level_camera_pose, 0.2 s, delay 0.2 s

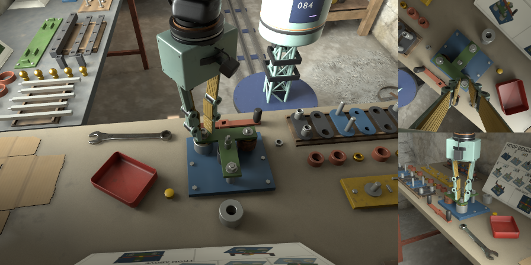R -14 465 419, 0 100 0, -80 0 -61, 28. Camera 562, -4 76 65, 100 5 0
R497616355500600500420500439028

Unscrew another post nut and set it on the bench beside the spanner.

R497616355500600500400500501028
